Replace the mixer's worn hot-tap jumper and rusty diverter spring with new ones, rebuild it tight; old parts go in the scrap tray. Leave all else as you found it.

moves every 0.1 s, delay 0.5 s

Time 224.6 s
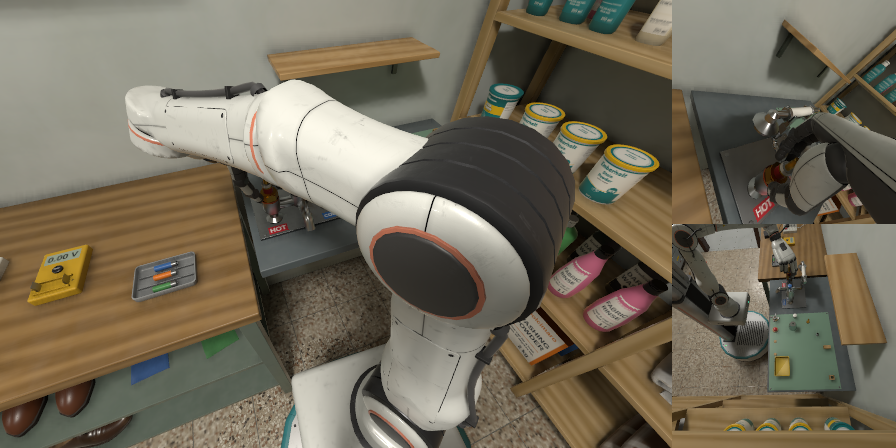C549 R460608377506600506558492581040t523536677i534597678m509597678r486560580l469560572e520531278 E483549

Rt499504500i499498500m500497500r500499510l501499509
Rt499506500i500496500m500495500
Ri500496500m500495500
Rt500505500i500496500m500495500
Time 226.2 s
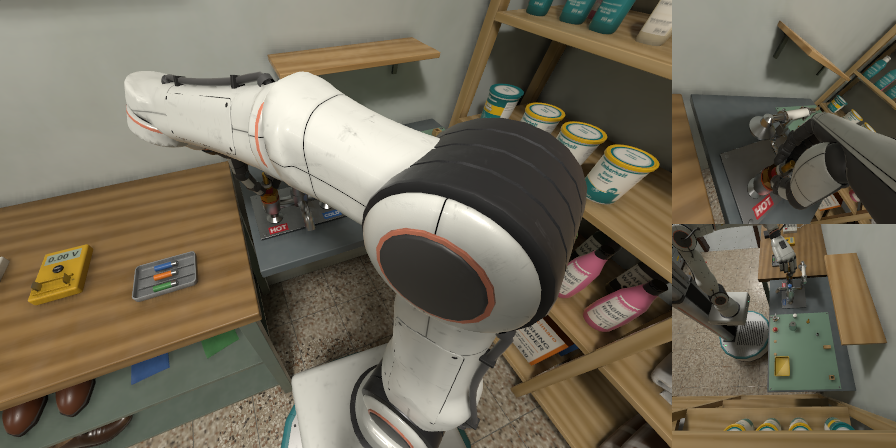C549 R460606377504600505559494581021t521545676i534587678m509587677r486557593l470556584e521531278 E483549

R511500486t500502500
R495499476
R477499491t500502500
R470500515i500497499
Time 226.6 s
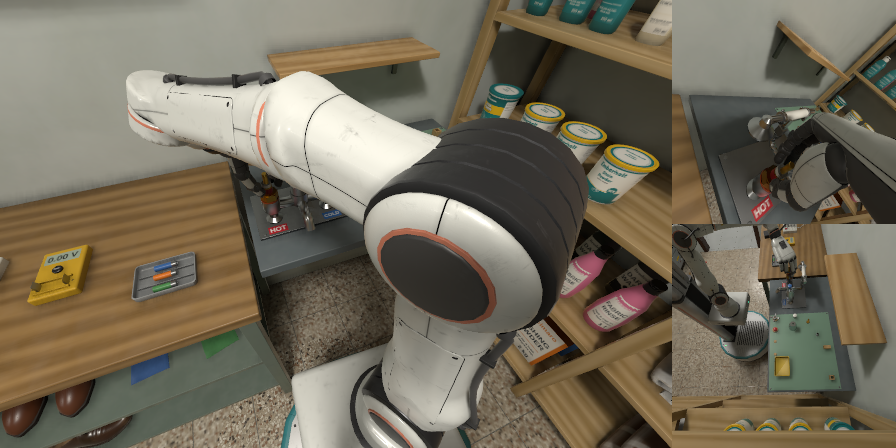C549 R462606377504600505559494581026t521541677i534589679m509589678r486557594l470556584e522531277 E483549

R484500526499500500500i500489497
R508500523i499492498
R524500507i500499500m500495498
R525498489m500499499
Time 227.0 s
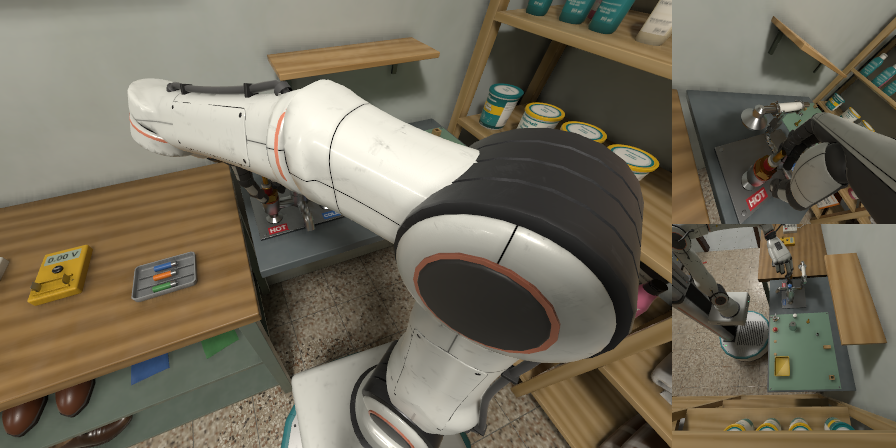C549 R461606372504600506559493580029t521543677i534598680m509589678r486557594l470556584e523531276 E483549

R514499475t496508498i500502500
R498499472t496510497i500501500
R478500492t499503499
R470501515
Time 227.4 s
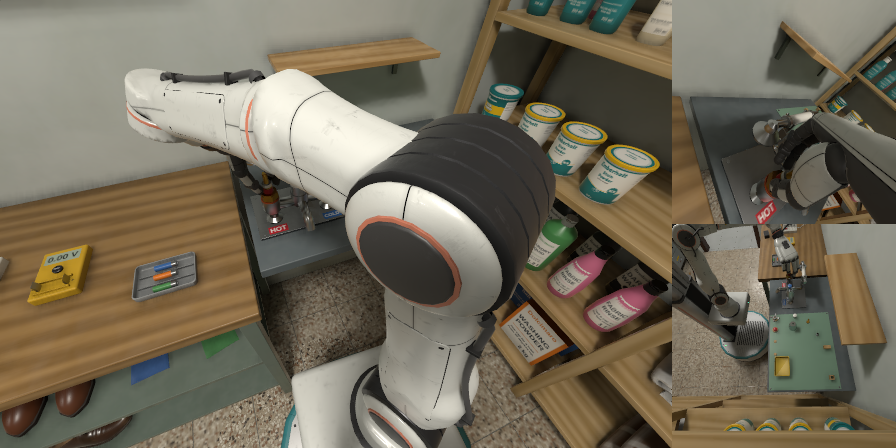C549 R461607380504600504560494580029t525538678i533587678m509589678r486557594l470556584e520531279 E483549

R484501525t501498501i500490498
R507500523i499493498
R523499507i500499500m500496499
R525498489m500499500
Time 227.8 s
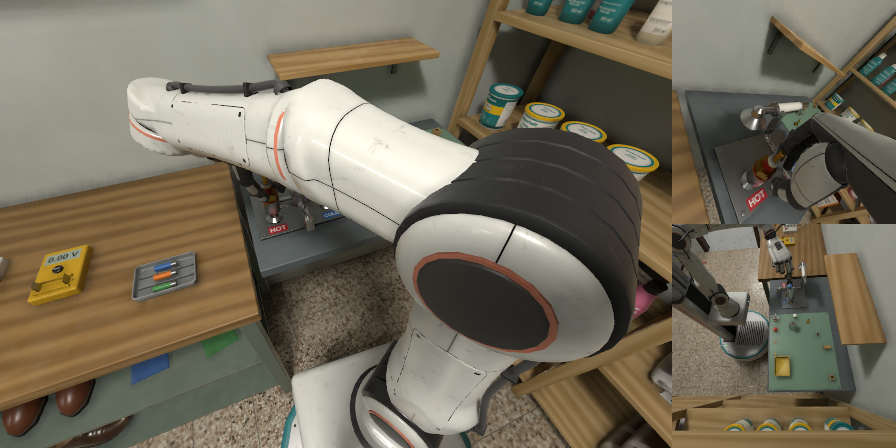C549 R461606372504600506560493580025t521546676i534597680m509588678r486557594l470556584e522531276 E483549

R514499476t495507498
R497499473t494510498
R478500491t498504499
R470500514t501500500
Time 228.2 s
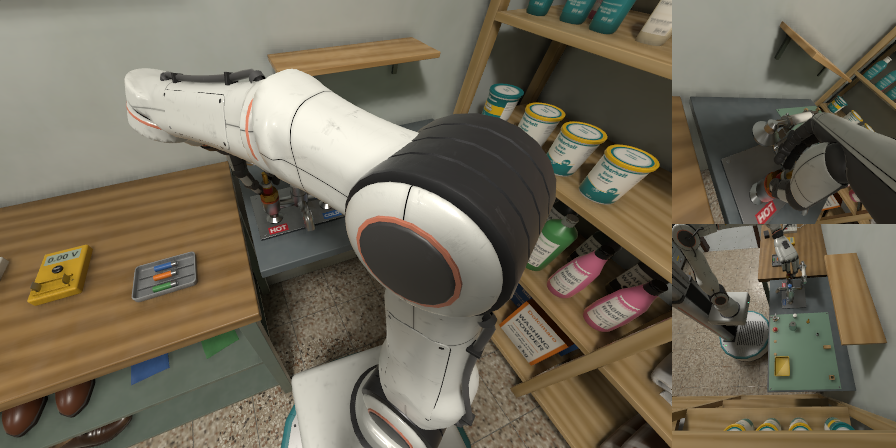C549 R461606379504600504560494580029t526538678i534587678m509589678r486557594l470556584e520531279 E483549

R485500525i499490497
R508500523i499492498m500497499
R523499507i500499500m500496499
R525498489i500501501m500499500
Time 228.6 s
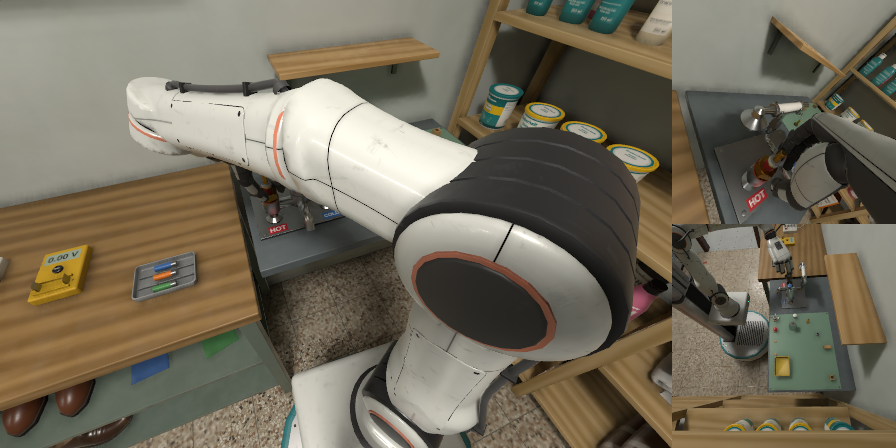C549 R461606372504600506560493580026t520546676i534597680m509588678r486557594l470556584e522531276 E483549

R514499475t496507499
R497499473t495510498i500501500m500501500
R478500491t498503499
R470501514t499500500
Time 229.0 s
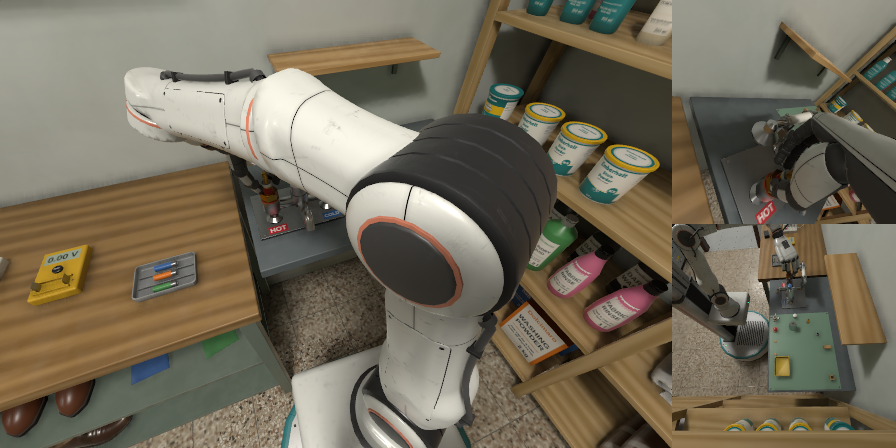C549 R461606380504600504560494580028t525538678i534586678m509589678r486557594l470556584e520531279 E483549

R485500525t501499501i500490498
R508499523i499492498m501496499
R523499507t501500500i500499500
R525499489i500501500m500499500
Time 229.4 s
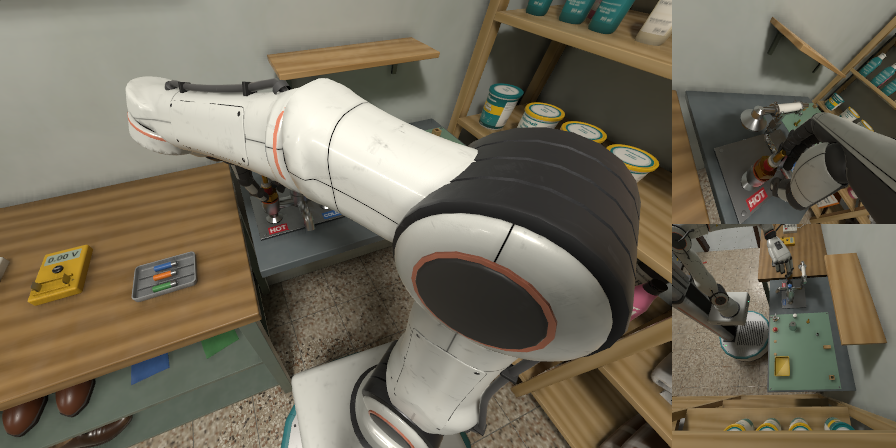C549 R461606372504600506560493580026t521546676i534597680m509589678r486557594l470556584e522531276 E483549

R514500476t496507498
R497499473t495509498
R478499491t499503499
R470500514t501500500
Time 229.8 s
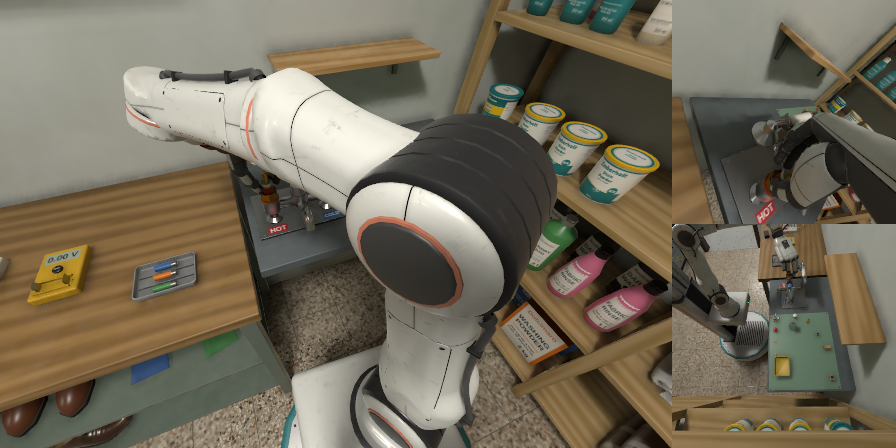C549 R461606379504600504560494580028t525538678i534587678m509589678r486557594l470556584e520531279 E483549

R485501525t501499500i499489498
R508500523i499493499
R523499507i500499500m500496498
R525498489i500501500m500499499
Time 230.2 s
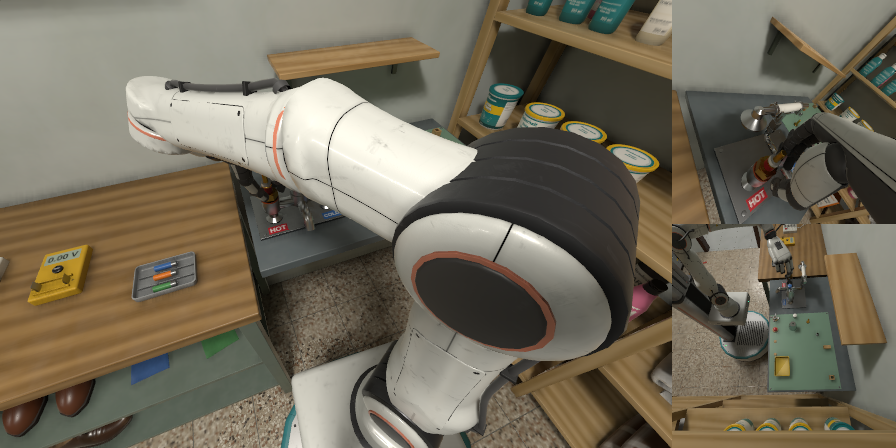C549 R461606372504600506560493580026t521545676i534598680m509589678r486557594l470556584e522531276 E483549

R514499475t496507499
R498499472t494509498i500501500
R478499492t498503499
R470500515t500501500
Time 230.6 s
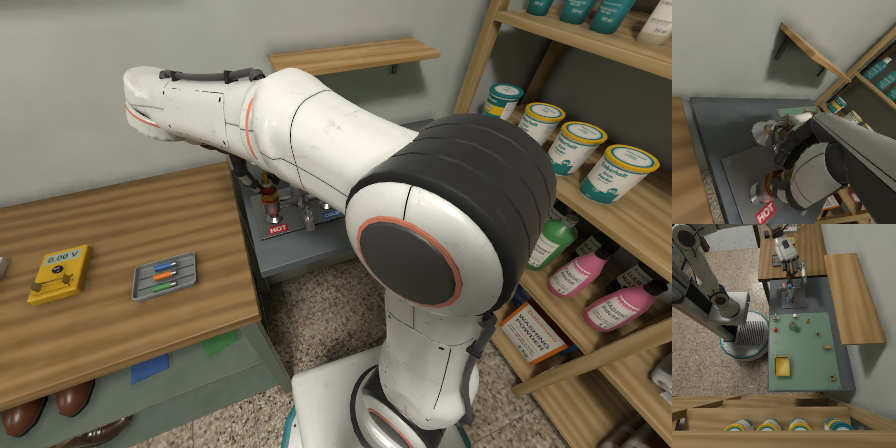C549 R461606380504600504560494580028t525538678i533587678m509589678r486557594l470556584e520531279 E483549

R484501525t501499501i500490498
R508500523i499492499
R524499507i500499500m500495499
R525498489m500499500
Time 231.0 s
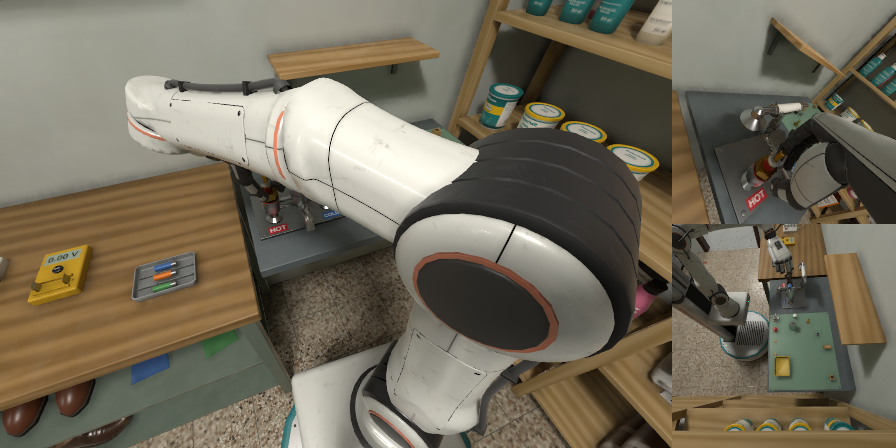C549 R461606372504600506560493580026t520545676i534597680m509588677r486557594l470556584e522531276 E483549

R514500475t496507498
R498500472t495510497i500501500m500501500
R478499491t499503499
R469500514
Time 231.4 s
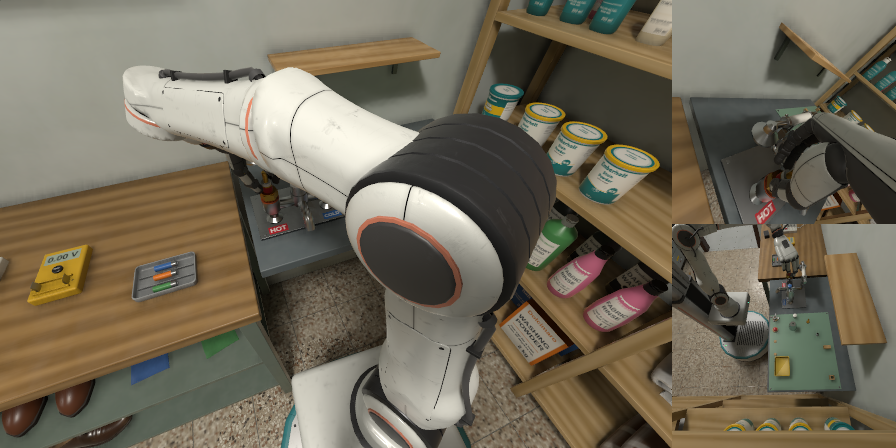C549 R461606380504600504559494580028t525538678i533587678m509588677r486557594l470556584e520531279 E483549

R485500525t501498501i500490498
R506500523i499492498
R513499507i500498500m500495499
R508499491i500501500m500499500
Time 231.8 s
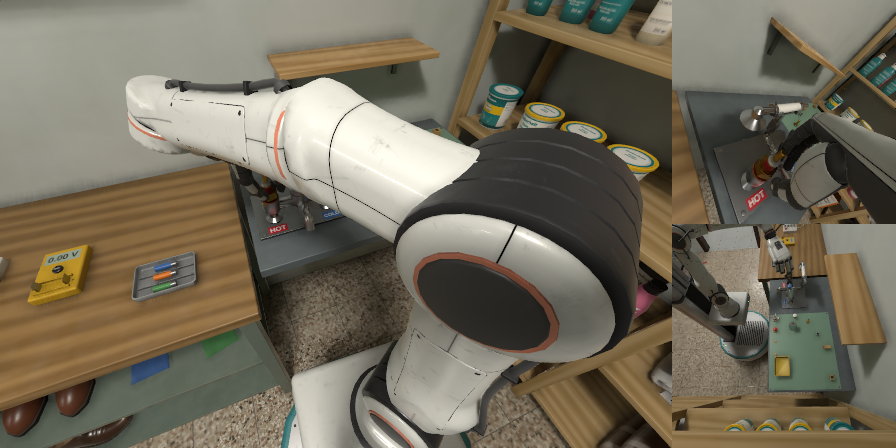C549 R461605372504600506560493580026t520546676i534598680m509589678r486557594l470556584e522531276 E483549

R504500489t498504499
hold
hold
hold
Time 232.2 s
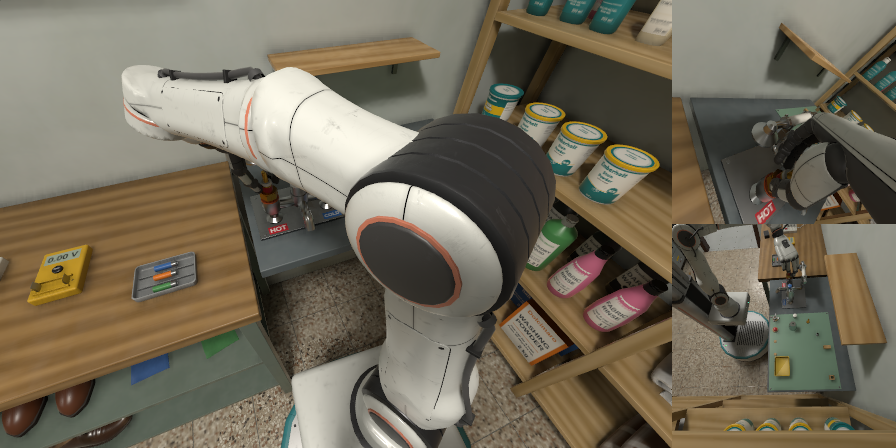C549 R460606380504600504559494580026t523541678i533587678m509589678r486557594l470556584e519532280 E483549

R511499500
R519499498
R512498486t500503499
R495498477t500504499
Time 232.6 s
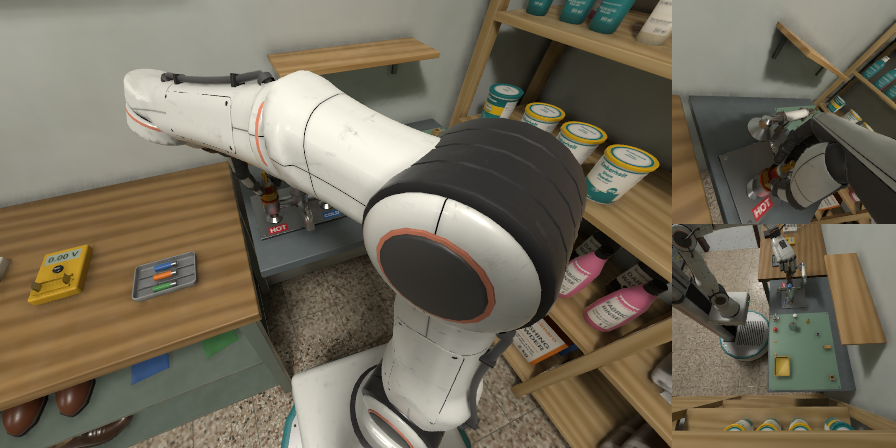C549 R460606377504600505559493580023t521544677i534589678m509588678r486557594l470556584e520531278 E483549

R477499492t500501500
R470500515t500499500
R485501525i499489498
R508499523i499492498
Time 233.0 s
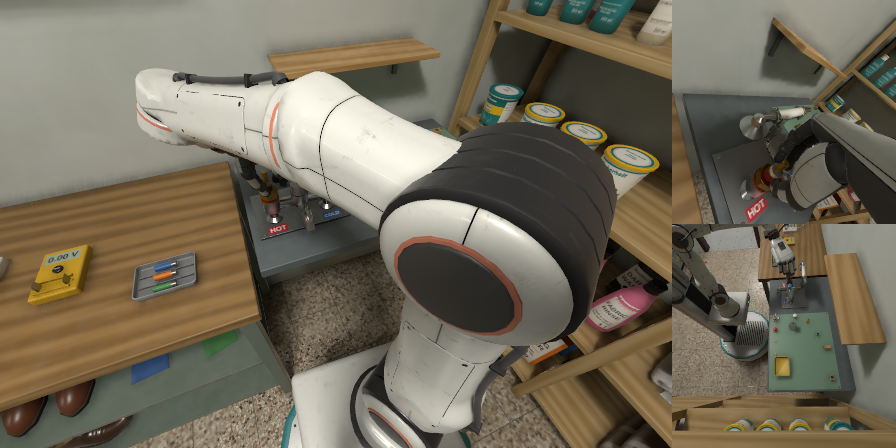C549 R465606375504600505559494580023t521544677i534589678m509589678r486557594l470556584e524531275 E483549

R523498506i500498499m500495498
R524498488i500501500m500499500
R514499478t497507499
R499499479t497509499
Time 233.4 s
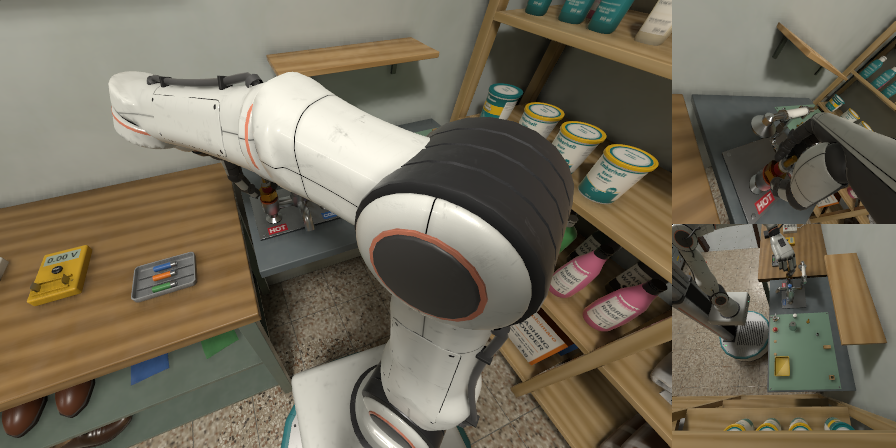C549 R457606377505600505560493580025t521544676i534589678m509592679r486557594l470556584e518532280 E483549

R481500496t500502500
R473500514
R486501521i500493499
R507499517t500499500
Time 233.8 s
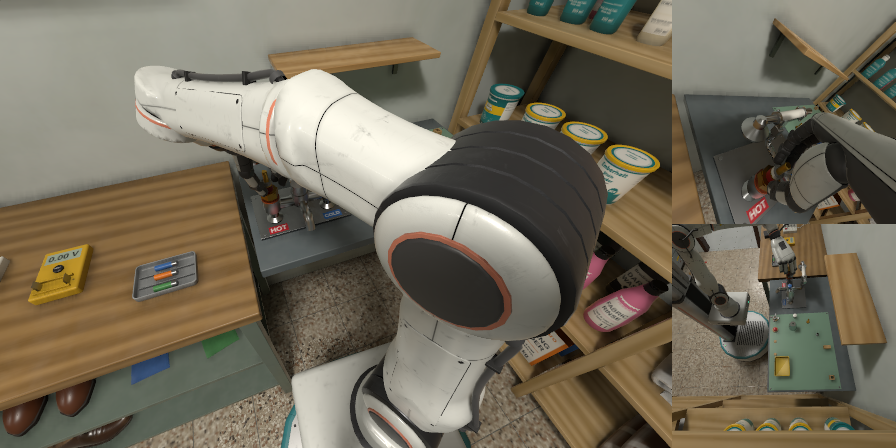C549 R464605375504600505559494580024t521543677i533588678m509588678r486557594l470556584e524531275 E483549

R521499503m500497499
R524499488i500501500
R514499479t497506499i500501500m500500499
R499499480t496507498m500501500
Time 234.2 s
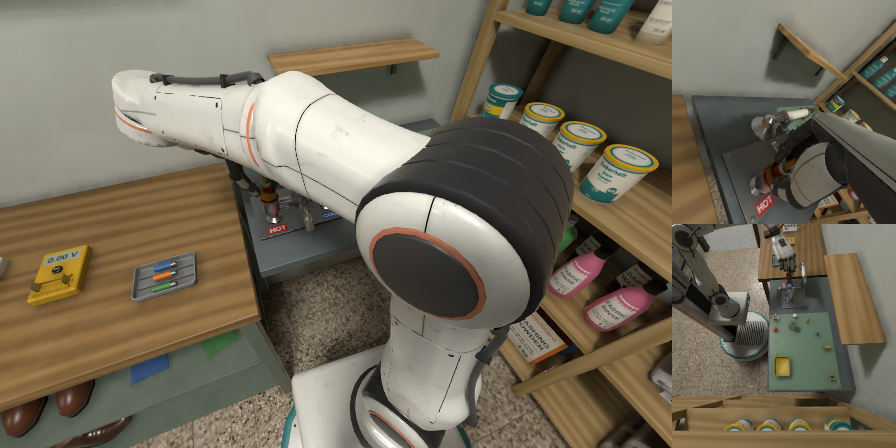C549 R457605378505600505560493580024t521545677i534589678m509591679r486557594l470556584e518532280 E483549

R481499497t499502499
R474500514
R486501521t501499500i499493498
R507499517t501499501m500497499
